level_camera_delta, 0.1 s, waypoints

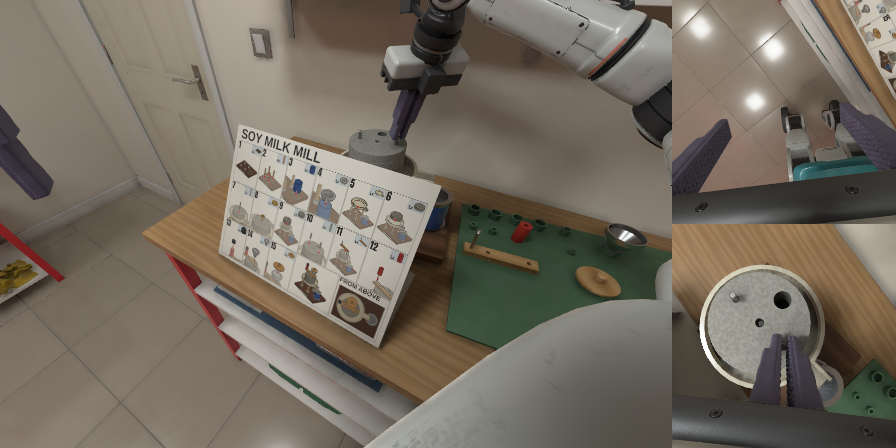R 133 244 547, -9 94 33, 97 0 25, 7. L -300 118 143, 0 100 0, 87 0 50, 128. Base. Head -30 43. Camera 490, 0 68 73, 100 0 0

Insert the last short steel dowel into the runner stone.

R500507500500500500493 L501500500 B500500500 E502500
